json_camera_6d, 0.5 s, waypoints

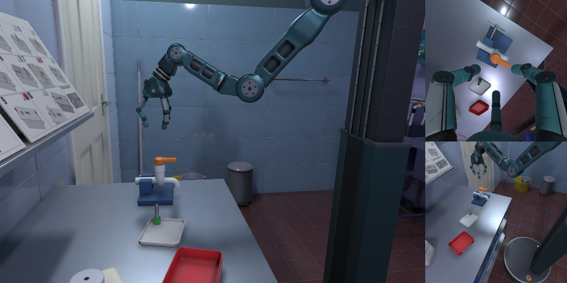R -189 -64 1030, -1 97 24, 100 -1 10, 65, tips 0 -41 152, 35 20 153, -35 20 153. Base. Camera 458, 1 -97 -24
{"arm": {"position": [-0.189, -0.064, 1.030], "rotation": [-0.096, -0.240, 0.966, 0.995, -0.009, 0.097], "gripper": 0.065, "thumb": [0.000, -0.041, 0.152], "index": [0.035, 0.020, 0.153], "middle": [-0.035, 0.020, 0.153]}, "base": [0.000, 0.000, 0.000]}

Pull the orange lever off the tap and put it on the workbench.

{"arm": {"position": [-0.190, 0.000, 1.046], "rotation": [-0.096, -0.240, 0.966, 0.995, -0.009, 0.097], "gripper": 0.065, "thumb": [0.000, -0.041, 0.152], "index": [0.035, 0.021, 0.153], "middle": [-0.035, 0.021, 0.153]}, "base": [0.000, 0.000, 0.000]}
